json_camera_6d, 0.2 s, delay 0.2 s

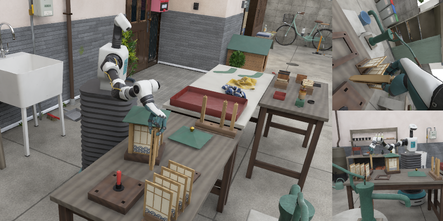R -53 104 1473, -20 98 -5, 95 19 -24, 18, tips 15 30 124, 23 63 125, 6 63 125, -10 38 59, -21 39 54. Base. Camera 1758, 8 -91 -40
{"arm": {"position": [-0.053, 0.104, 1.473], "rotation": [0.225, 0.093, 0.970, 0.953, 0.188, -0.239], "gripper": 0.018, "thumb": [0.015, 0.030, 0.124], "index": [0.023, 0.063, 0.125], "middle": [0.006, 0.063, 0.125], "ring": [-0.010, 0.038, 0.059], "little": [-0.021, 0.039, 0.054]}, "base": [0.000, 0.000, 0.000]}

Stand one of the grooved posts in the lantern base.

{"arm": {"position": [-0.110, 0.153, 1.456], "rotation": [0.351, 0.132, 0.927, 0.899, 0.231, -0.373], "gripper": 0.003, "thumb": [0.017, 0.047, 0.119], "index": [0.022, 0.054, 0.123], "middle": [0.006, 0.056, 0.121], "ring": [-0.010, 0.038, 0.060], "little": [-0.020, 0.039, 0.054]}, "base": [0.000, 0.000, 0.000]}
